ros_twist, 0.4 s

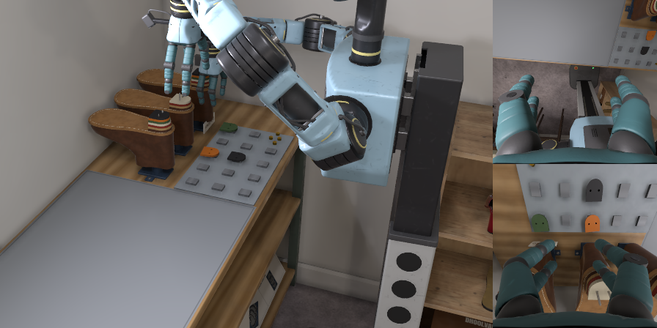R 515 -376 175, 1 0 -100, 6 100 0, 56, tips 19 -36 131, 19 36 131, -19 37 131, -19 -37 131. L 402 138 485, 0 0 -100, 0 -100 0, 112, tips 19 66 131, 19 -66 131, -19 -66 131, -19 66 131. Base. Camera -43 1357 1088, 21 -82 -54, -97 -26 2

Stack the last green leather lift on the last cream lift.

right_twist: {linear: {x: -0.023, y: -0.158, z: -0.162}, angular: {x: 0.01, y: 0.00, z: 0.08}}
right_gripper: {position: 0.056}
right_thumb: {thumb_x: 0.000, thumb_y: 0.000, thumb_z: 0.000}
right_index: {index_x: 0.000, index_y: 0.000, index_z: 0.000}
right_middle: {middle_x: 0.000, middle_y: 0.000, middle_z: 0.000}
right_ring: {ring_x: 0.000, ring_y: 0.000, ring_z: 0.000}
left_twist: {linear: {x: 0.002, y: 0.000, z: -0.001}, angular: {x: 0.00, y: 0.00, z: 0.00}}
left_gripper: {position: 0.112}
left_thumb: {thumb_x: 0.000, thumb_y: 0.000, thumb_z: 0.000}
left_index: {index_x: 0.000, index_y: 0.000, index_z: 0.000}
left_middle: {middle_x: 0.000, middle_y: 0.000, middle_z: 0.000}
left_ring: {ring_x: 0.000, ring_y: 0.000, ring_z: 0.000}
cmd_vel: {linear: {x: 0.000, y: 0.000}, angular: {z: 0.000}}
